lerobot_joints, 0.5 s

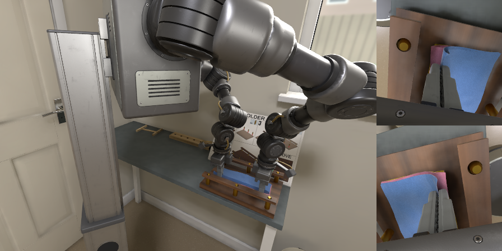R joints 74 14 -126 91 -44 -21 40, 460 -124 66, 11 8 -99, -82 -56 -14, 2. L joints 66 -6 -120 92 -69 -30 134, 358 24 66, 11 8 -99, 82 55 14, 2. Torso joints 931. Base. Camera -76 -573 576, 38 85 -37, 92 -40 3
{"right_j1.pos": 74.3, "right_j2.pos": 14.3, "right_j3.pos": -126.1, "right_j4.pos": 91.5, "right_j5.pos": -44.0, "right_j6.pos": -21.2, "right_j7.pos": 40.1, "right_grip.pos": 2, "left_j1.pos": 66.5, "left_j2.pos": -5.6, "left_j3.pos": -120.3, "left_j4.pos": 91.5, "left_j5.pos": -69.1, "left_j6.pos": -29.7, "left_j7.pos": 134.4, "left_grip.pos": 2, "t1.pos": 930.9, "forward.pos": 0.0, "left.pos": 0.0, "turn_left.pos": 0.0}

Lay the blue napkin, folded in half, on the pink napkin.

{"right_j1.pos": 73.3, "right_j2.pos": 15.1, "right_j3.pos": -124.8, "right_j4.pos": 91.7, "right_j5.pos": -44.6, "right_j6.pos": -22.5, "right_j7.pos": 39.1, "right_grip.pos": 0, "left_j1.pos": 66.2, "left_j2.pos": -5.9, "left_j3.pos": -120.4, "left_j4.pos": 91.3, "left_j5.pos": -69.2, "left_j6.pos": -29.9, "left_j7.pos": 134.6, "left_grip.pos": 0, "t1.pos": 930.5, "forward.pos": 0.0, "left.pos": 0.0, "turn_left.pos": 0.0}
